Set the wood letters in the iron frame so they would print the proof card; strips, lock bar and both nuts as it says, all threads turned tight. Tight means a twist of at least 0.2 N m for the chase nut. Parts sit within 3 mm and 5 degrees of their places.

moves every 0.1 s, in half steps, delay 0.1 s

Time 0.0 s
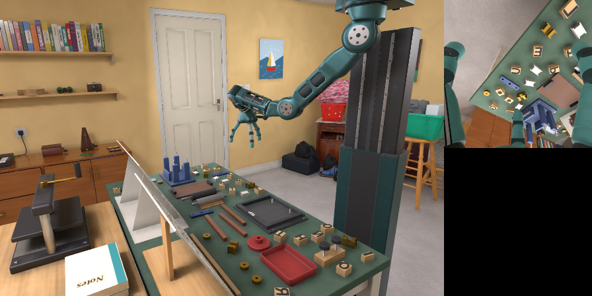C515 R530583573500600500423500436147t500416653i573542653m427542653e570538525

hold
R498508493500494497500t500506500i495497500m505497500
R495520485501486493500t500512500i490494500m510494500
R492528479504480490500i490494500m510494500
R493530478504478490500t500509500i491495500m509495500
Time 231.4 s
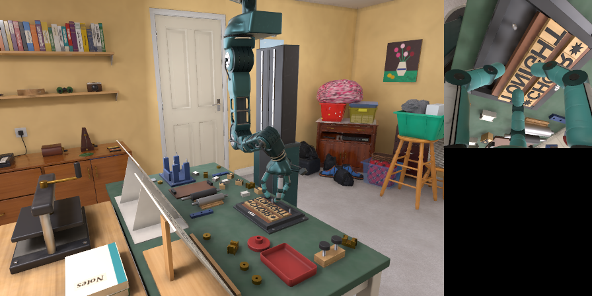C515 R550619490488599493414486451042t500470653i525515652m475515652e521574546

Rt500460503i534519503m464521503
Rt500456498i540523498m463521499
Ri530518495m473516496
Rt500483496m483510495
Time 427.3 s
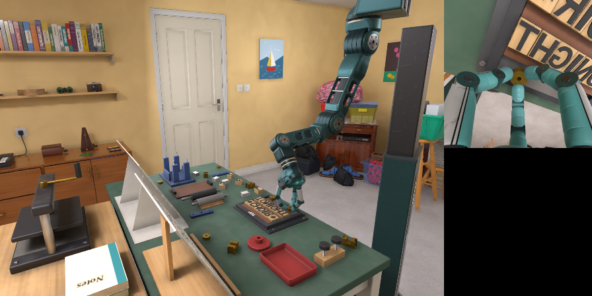C515 R564626482501600501464499593019t500483651i517510651m485509650e612554526

R499500499500608503500
R499500499500604503500t500507497i488493494m509495496
R500498497499570501500t500503499i496497498m504498499
R500498500499532501500t500499500i501500500m499500500
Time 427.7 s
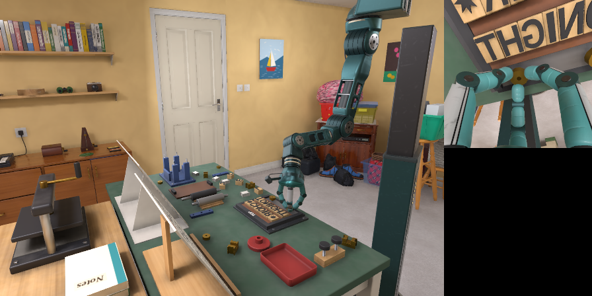C515 R563626482501600500540500591019t500483651i517510652m485509651e626560532

R500500500m499501500
R500502500500498500500t500498500i501501500m498501500
Rt500498500m498501500
Rt500498500
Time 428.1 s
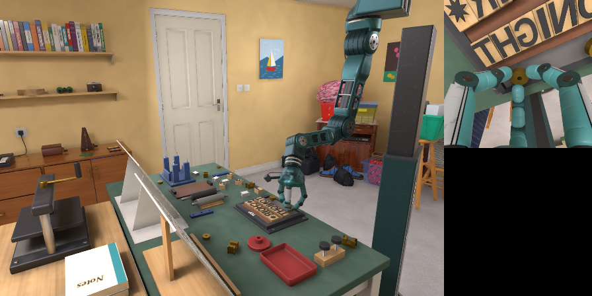C515 R563626482500600500543500590023t500481651i519511652m483510651e627560532

hold
hold
R501500501500454500500
R501500501501410501500
R499500499500392500500
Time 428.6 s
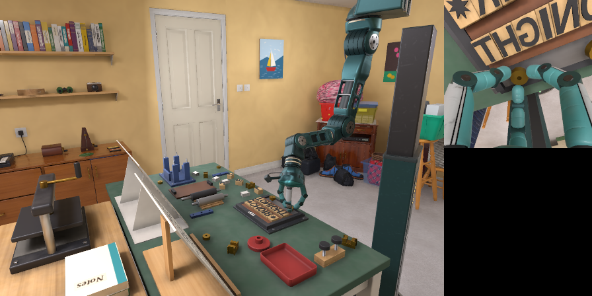C515 R564626482500600500522500597025t500480651i519511652m482510651e623559531

R497500497499392499500
R499500499499390499500i500500499
R500500500500390500500t500498500
R499498499501390499500
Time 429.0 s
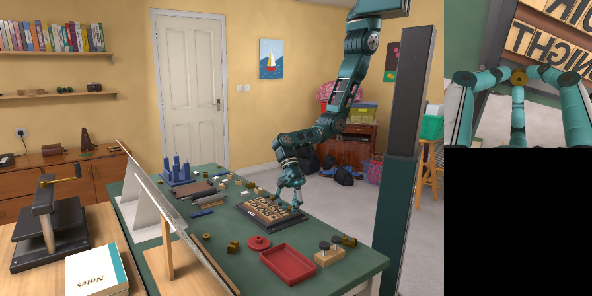C515 R563626482500600500446500584025t500480651i518511651m482510651e610553525

R499498499501390499500t500499500i502501501
R499500499501390499500
R500500500501392499500
R501500499503390500500
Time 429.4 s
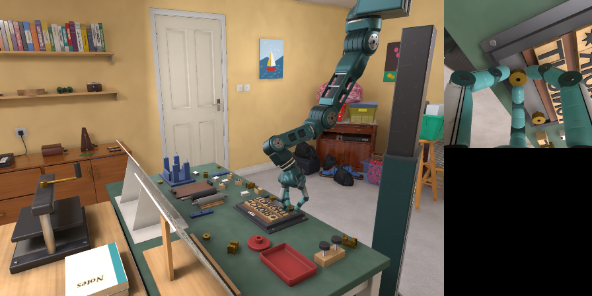C515 R563626482500600500405500530027t500478651i519511651m481511651e601546518

R503500500503390500500
R501500501501390501500
R500500500501390501500
R500500500501390501500
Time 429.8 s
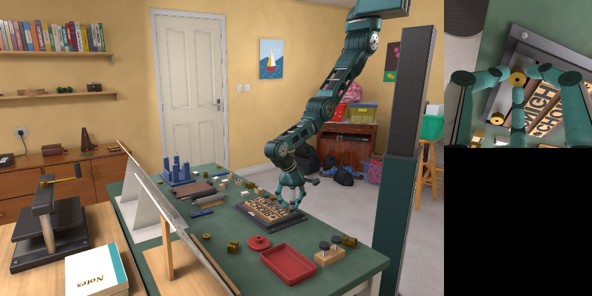C515 R563626482500600499412500453027t500478651i520512652m481511651e595538508

R500498500501390501500
R501500501501390501500
R500500500501390501500
R500500500500390503500
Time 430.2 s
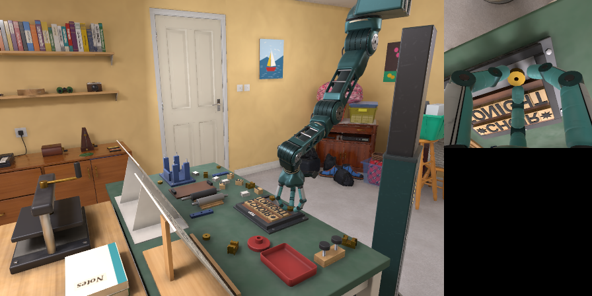C515 R564626482501600499482500402027t500478651i520512652m482511651e606544507

R500500500500390503500
R500502500500390503500
R500502500501392501500
R501502501500392500500
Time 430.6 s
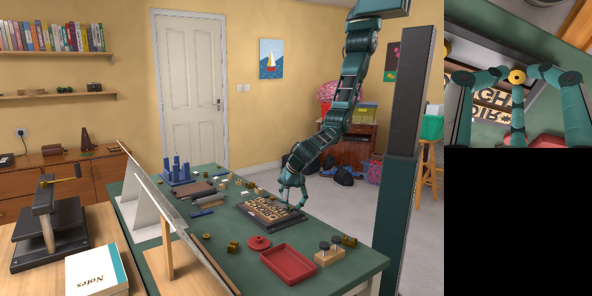C515 R563626482500600500558500419027t500478651i520512652m482510651e619554515

R501500501499390501500t500499500m499501500
R501500501499390501500t500499501m499501501
R501500501499392501500t500500501i499499500m500500501
R500500500497398500500t500502501i497498500m502499501
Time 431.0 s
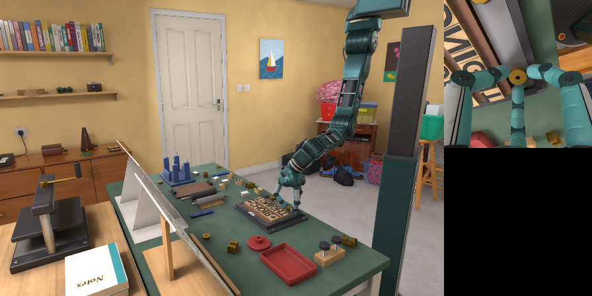C515 R563626482500600500599500485028t500478652i520512652m481511651e627559526

R500502500500404500500t500504501m503498501
R500502500499434501500i497498500
R500504500499474501500t500502499i496498498m504498498
Rt500506496i490494495m509495494
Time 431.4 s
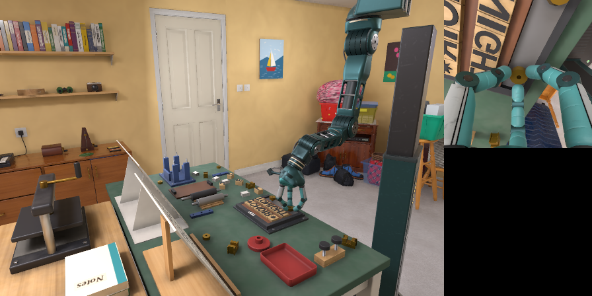C515 R563626482500600500592500539023t500481653i518511652m483510653e630560531

Rt500508495i487493493m512493493
R500502500500502497500t500509496i486492493
Rt500509496i486492493m511494494
hold
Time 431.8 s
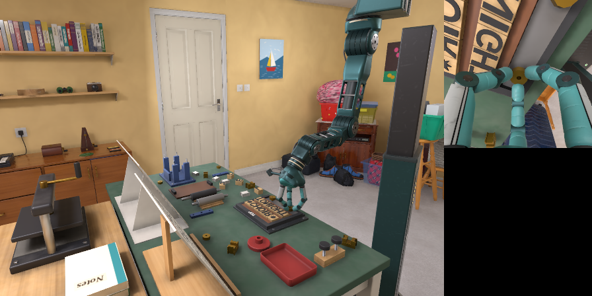C515 R563626482500600500592500540019t500483651i517510651m486508651e630560531

R501500501500502500500
R501500501500528500500
R501502501500564500500
R501502501501590499500
